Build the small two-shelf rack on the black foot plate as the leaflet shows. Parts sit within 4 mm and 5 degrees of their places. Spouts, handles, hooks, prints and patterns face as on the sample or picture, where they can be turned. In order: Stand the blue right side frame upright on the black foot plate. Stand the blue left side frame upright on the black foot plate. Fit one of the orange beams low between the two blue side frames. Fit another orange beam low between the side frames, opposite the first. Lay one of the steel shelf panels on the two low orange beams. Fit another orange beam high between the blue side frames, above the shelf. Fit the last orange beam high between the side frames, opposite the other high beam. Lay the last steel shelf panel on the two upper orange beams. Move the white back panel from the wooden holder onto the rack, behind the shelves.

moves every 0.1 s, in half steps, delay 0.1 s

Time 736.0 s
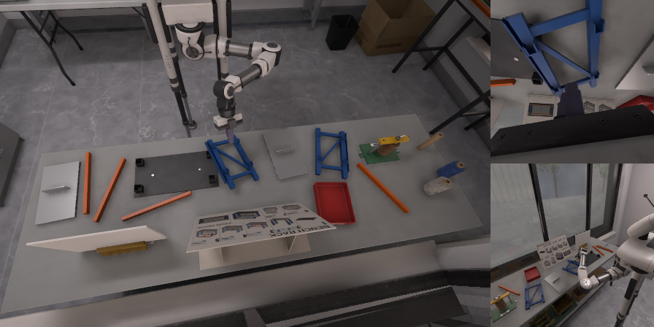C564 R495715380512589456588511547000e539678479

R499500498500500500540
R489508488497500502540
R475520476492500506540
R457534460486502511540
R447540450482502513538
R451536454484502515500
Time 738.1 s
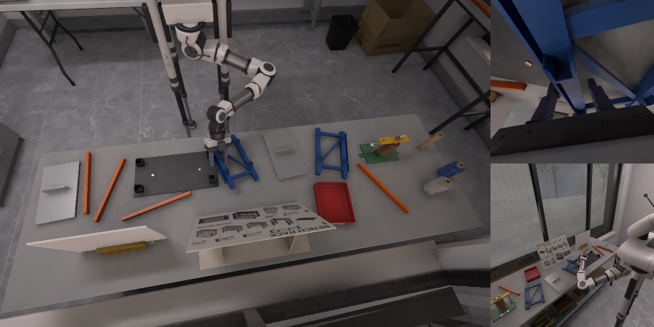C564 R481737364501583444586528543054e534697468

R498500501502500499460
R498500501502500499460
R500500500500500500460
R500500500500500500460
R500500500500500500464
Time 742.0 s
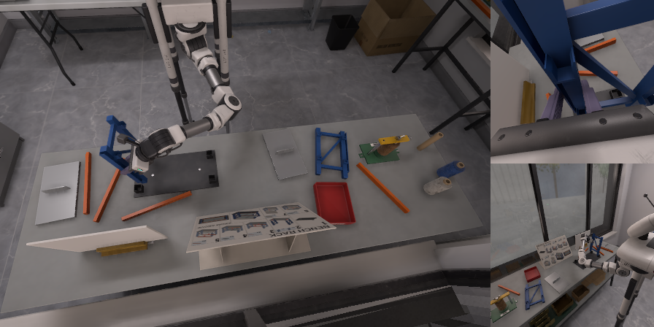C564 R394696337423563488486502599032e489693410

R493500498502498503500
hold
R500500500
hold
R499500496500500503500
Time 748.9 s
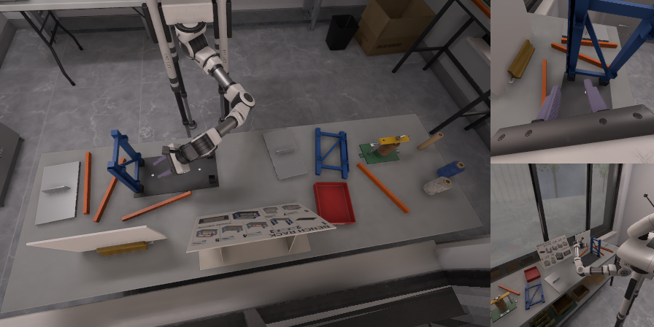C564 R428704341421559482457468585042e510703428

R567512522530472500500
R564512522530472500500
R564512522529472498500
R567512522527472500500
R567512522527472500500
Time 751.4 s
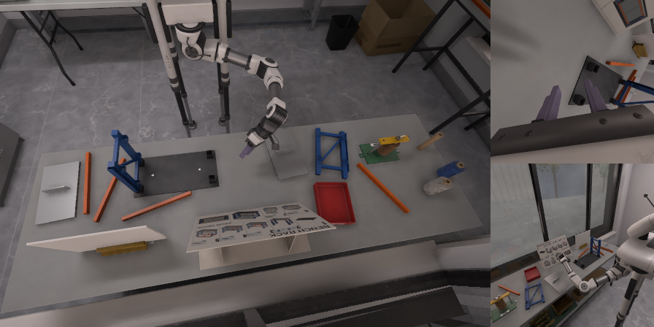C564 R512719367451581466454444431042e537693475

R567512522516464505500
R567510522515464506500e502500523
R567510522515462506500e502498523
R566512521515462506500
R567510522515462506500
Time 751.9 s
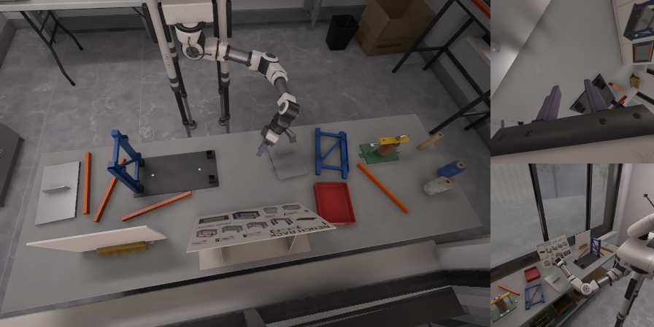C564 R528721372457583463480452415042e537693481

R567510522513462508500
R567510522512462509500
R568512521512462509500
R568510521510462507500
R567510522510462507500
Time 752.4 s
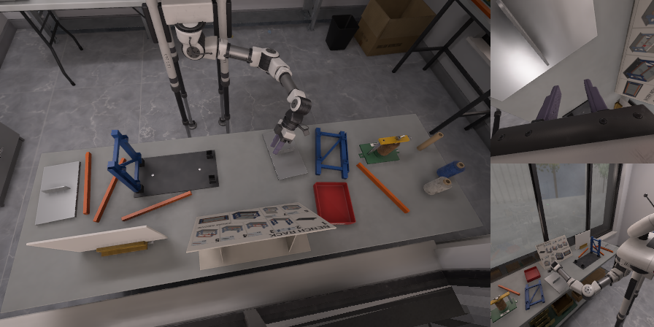C564 R545724377464584460513462408042e538690486

R567510522509462508500
R566510521510462510500
R566510521510462510500
R567510522509462508500
R567512522507462510500
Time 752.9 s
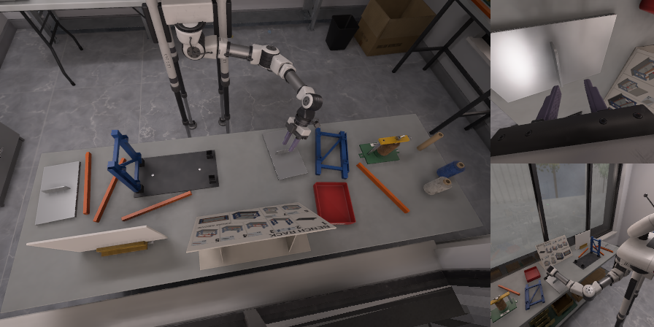C564 R564727383473586457548474417042e539688488

R567510522506462511500
R567510522506460511500
R567510522504460509500
R567510522504460509500
R567510522506462511500
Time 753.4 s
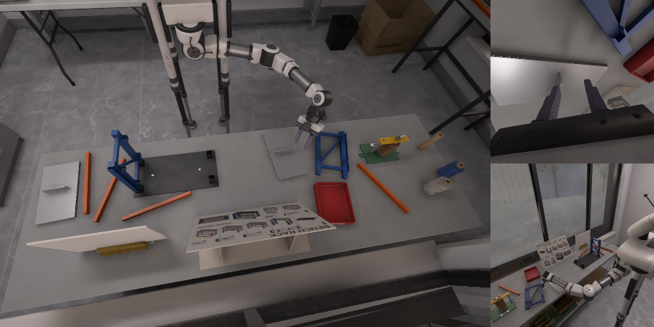C564 R579729388479586454574482435042e539687489

R566510521504462512500
R566510521503462510500
R567510522501460512500
R567510522501462512500
R563510520501464512500
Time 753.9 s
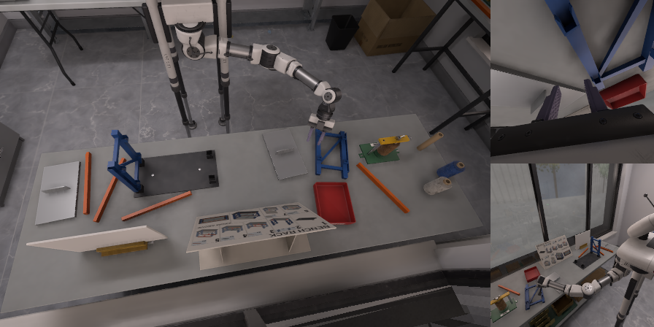C564 R598732394488586450594494466042e539686484

R552506516502470509500
R538504514499478506500
R520502507500488503500
hold
hold
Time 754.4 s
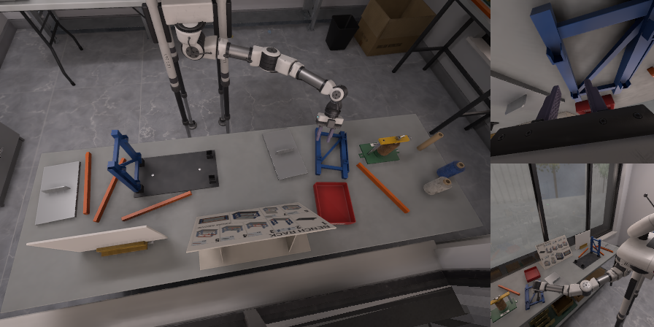C564 R608734397492585449599500485042e538685480

hold
R493516498502498499500
R488534497
R488544497
R493540498
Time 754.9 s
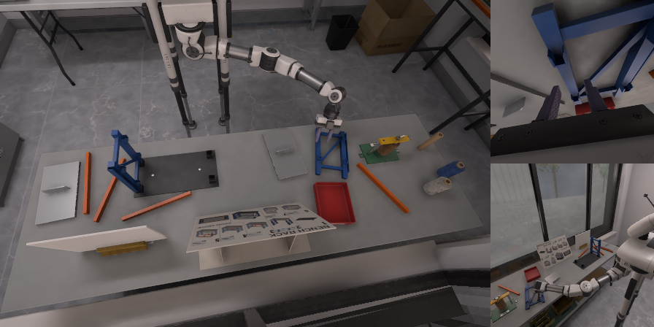C564 R606738397493586449599500486042e538688482

R496536498
R498532501
R500520500
hold
hold
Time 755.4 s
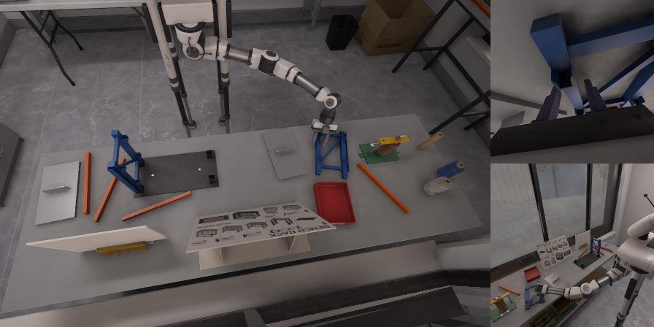C564 R605745397493586449599500486042e538691481

R500498500500498500460
R500500500500498500460
R501500502500500500460
hold
R500500500500500500468
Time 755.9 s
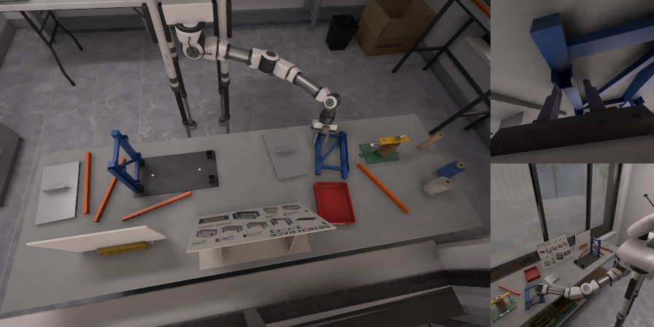C564 R606745397494586449599500487032e538691482

hold
hold
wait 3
R502478506502502496500
R507458512504506492500
R516442528508510481500
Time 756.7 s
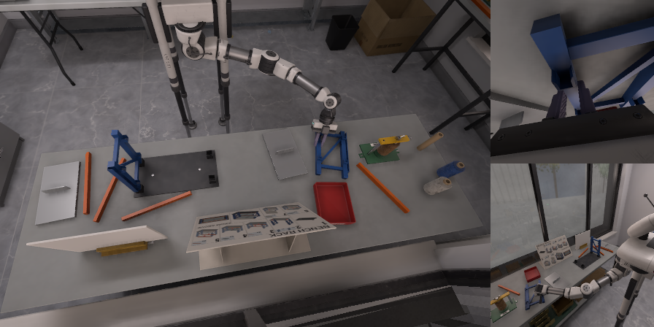C564 R606744397494586450599499486020e538690482

R522442539511516474500
R527438542513518468500
R525436536514520469500
R520432527516520468500e502458523
R514430519517520470500e499458518
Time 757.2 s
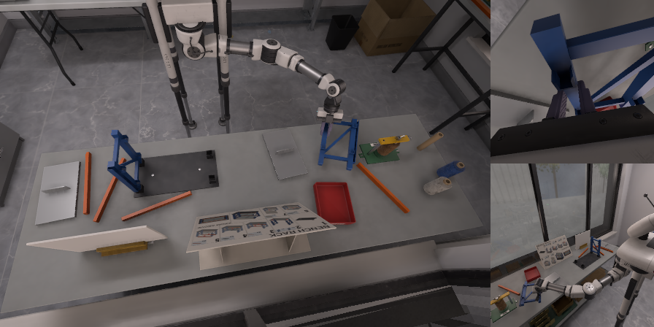C564 R611728406508591459593478470020e539678490

R510426507517520470500e500452507
R506426498518520471500e499450498
R499428486521520472500
R495432474521520472500
R492436466521520472500
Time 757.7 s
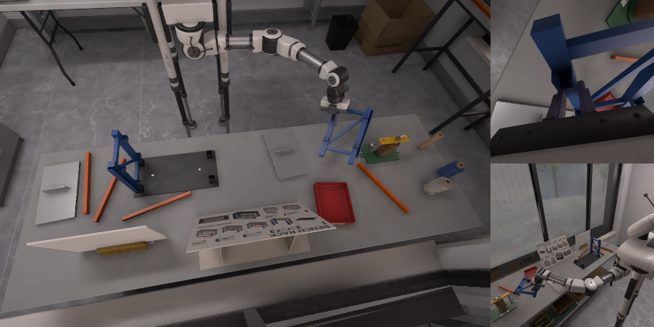C564 R613711407524592470580464452020e539669491

R490442463521518474500
R489456466517514480500
R491470472512512486500
R495486486
R499494496500502497500
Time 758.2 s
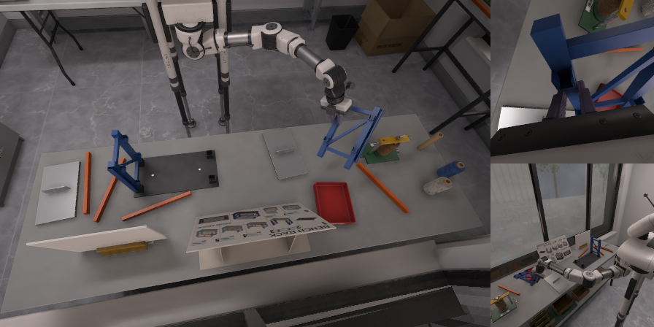C564 R611699398539590481564459435020e537659483

hold
hold
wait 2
B500497500
B500494500
B500490500
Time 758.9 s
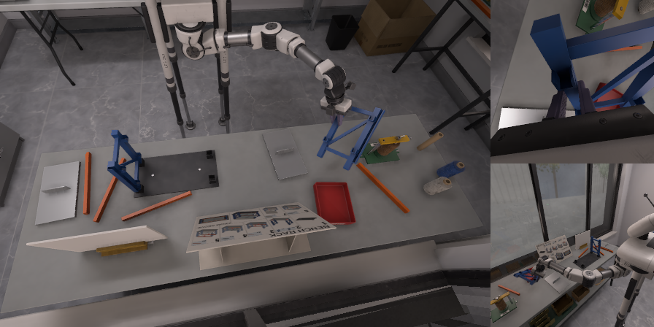C564 R611698398540590481563458434020e536658483

B499488500
B499484500
B499481500
B499478500
B499476501
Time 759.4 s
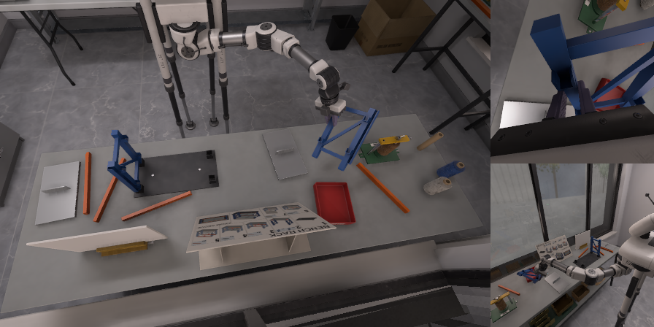C564 R604698397540590481563458434020e530658482

B499473501
B499470501
B499467500
B498465500
B498463500
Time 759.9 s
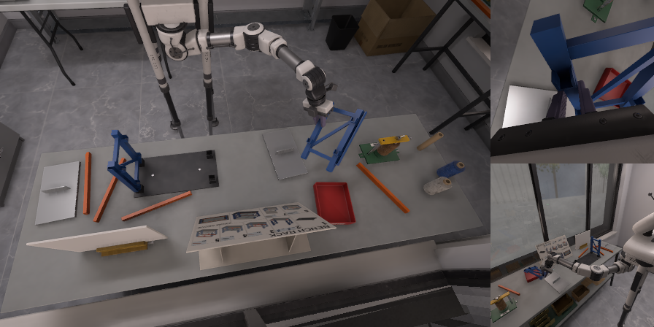C564 R590698395540590481563458434020e516658480

B498461500
B499459500
B498458501
B498456501
B498455501
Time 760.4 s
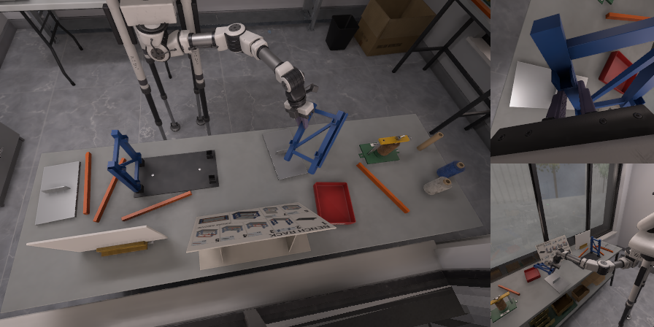C564 R568698392540590481563458434020e492658477

B498453500
B498452500
B498452500
B498452501
B498451501
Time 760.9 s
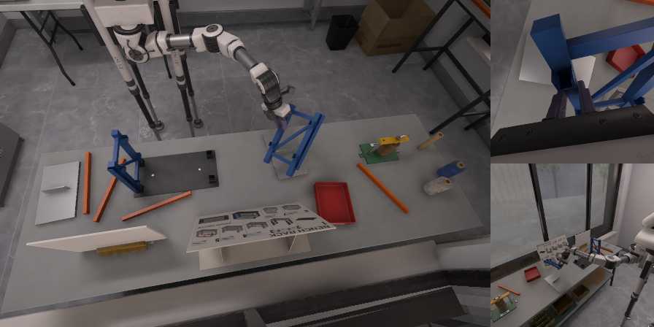C564 R545698389540590481563458434020e468658473

B498451501
B498451500
B498452500
B498452500
B498453501
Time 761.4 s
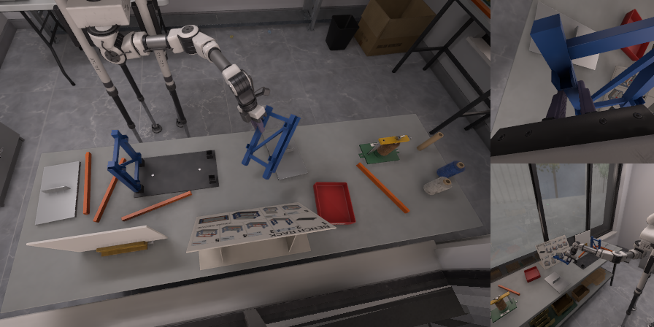C564 R523698386540590481563458435020e449658470

B498454501
B498456500
B498458500
B498459500
B499460501
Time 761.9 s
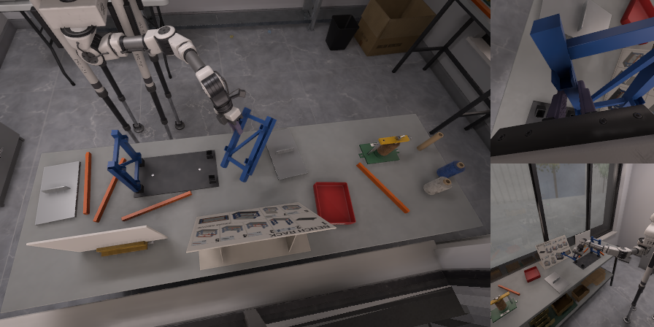C564 R499698382540590481563458435020e422658466

B499462500
B499465500
B498468500
B498470501
B499472501
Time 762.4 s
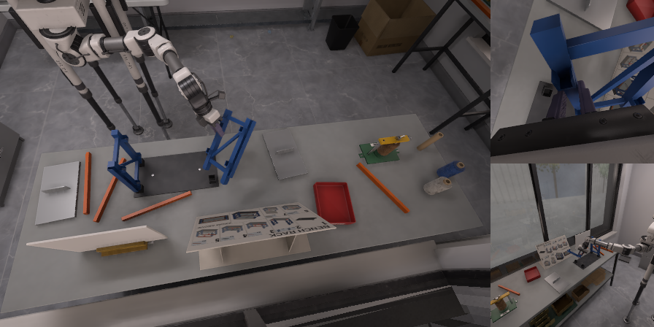C564 R482698379540590481563458435020e408658464

B499475500
B499478500
B499481500
B500484500
B500487500
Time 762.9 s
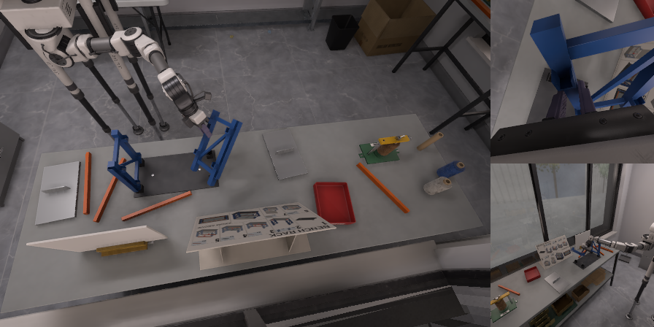C564 R470698378540590481563458435020e396658462

B499490500
B499493500
hold
hold
hold
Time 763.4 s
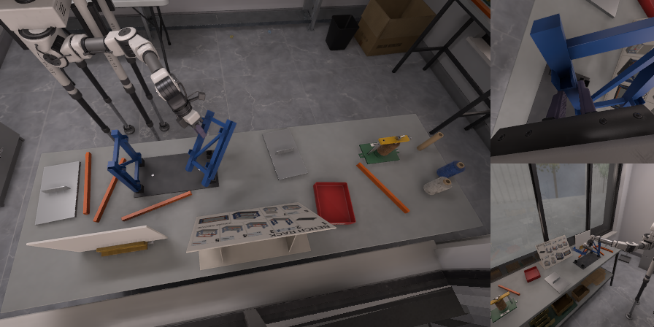C564 R466698377540590481563458435020e391658462

hold
hold
hold
hold
R501494502505504494500
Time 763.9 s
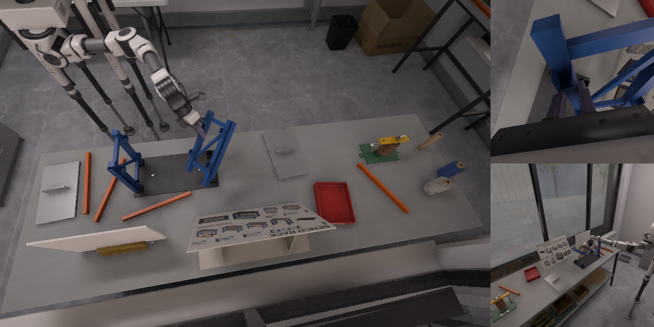C564 R466698377540590481563458435020e391658462

R501492502512508489500
R504488502517514482500
R504488502522518479500
R504488502526518478500
R504486502526516478500
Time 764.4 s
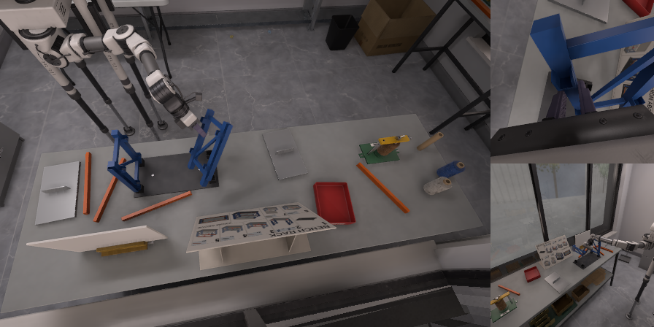C564 R467696378550586488550460423020e390656461

R504488502527516480500
R506486501527518480500
R506486501527518480500
R504486502527516480500
R504486502530514480500
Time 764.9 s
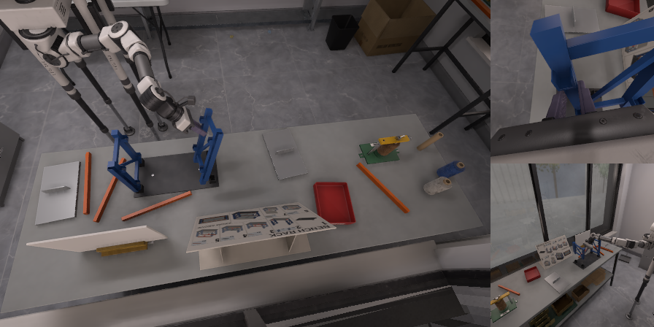C564 R468693378564577500531473409020e389651459

R506486501531514482500
R506488498530514483500
R506490498528512484500
R504494499523510488500
R503494498517506490500
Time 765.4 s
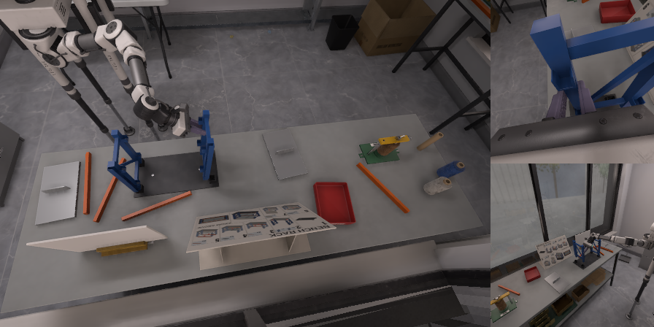C564 R469690378576564510517496401020e387647454

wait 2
R500500500500500500500
R500500500
hold
R501502502500500497500
R500506503501502492500
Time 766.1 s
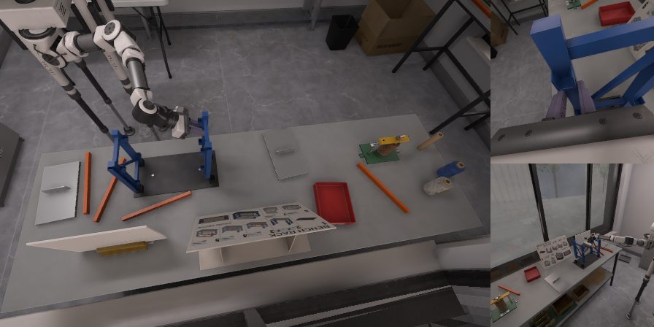C564 R470690378578562512516500401020e387647453

R501512504502502486500
R501516504502500483500
R502518503502500486500
R501522502
R501516502500500497500
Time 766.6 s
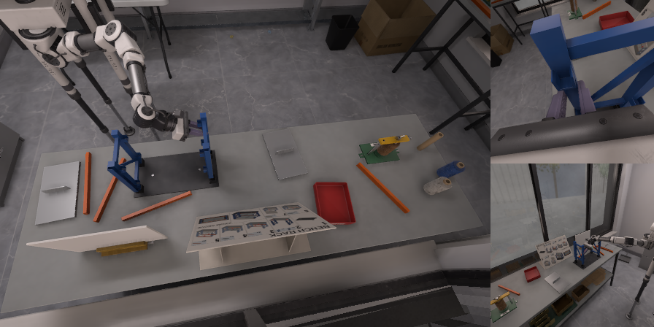C564 R470693379584553513515500401020e387647454

R498508501
hold
hold
hold
R501500502
R500504500
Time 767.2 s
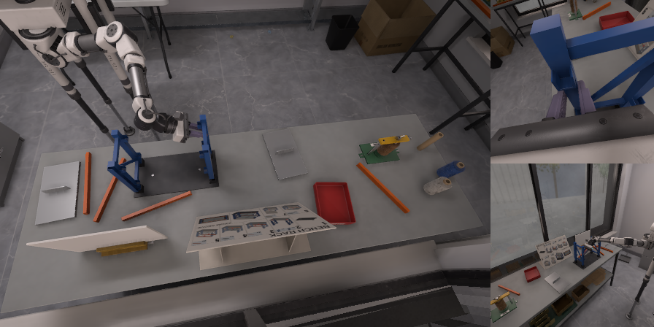C564 R470695379585552513515501401020e388648454

R500508500
R500512500
R500512500
R500512500
R499510498
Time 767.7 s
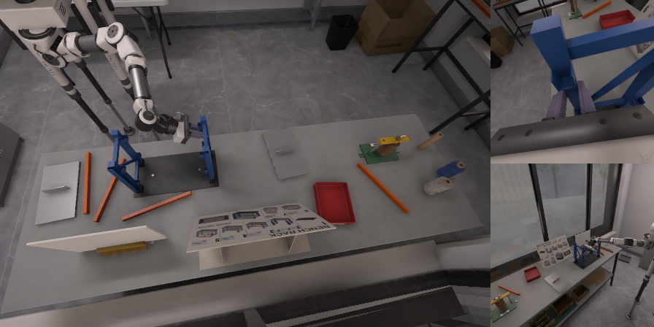C564 R470698379585552513515500401020e388650454

R500512500
R500512500
R500512500
R498510501
R498510501
